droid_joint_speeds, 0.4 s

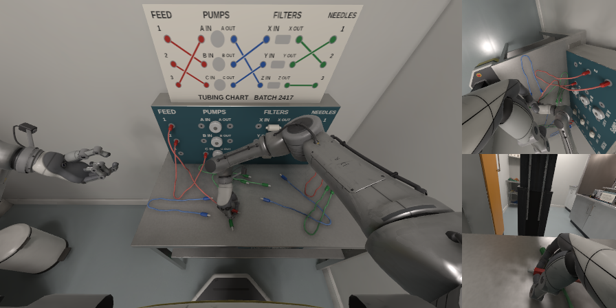R joints 80 14 -105 80 129 -74 -84, 428 -20 4, -18 -40 -90, -92 39 1, 1, tips 18 38 122, 19 63 123, 7 47 77, -11 44 68. L joints 0 52 26 107 -73 97 -57, 446 359 339, 30 -95 0, 0 0 100, 17, tips 16 -28 122, 17 -74 123, 7 -47 80, -11 -44 71. Torso joints 787. Base. Head 0 46. Camera 136 3 687, 69 0 -72, 0 -100 0

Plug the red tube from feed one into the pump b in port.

[0.00, 0.00, 0.00, 0.00, 0.00, 0.00, 0.00, 1.00, 0.000, 0.000, 0.000, 0.000, 0.000, 0.000, 0.000, 0.000, -0.007, 0.000, 0.004, -0.012, 0.00, 0.00, 0.00, 0.00, 0.00, 0.00, 0.00, 0.83, 0.000, 0.000, 0.000, 0.000, 0.000, 0.000, 0.000, 0.000, 0.000, 0.000, 0.000, 0.000, 0.000, 0.000, 0.000, 0.000, 0.00, 0.00]
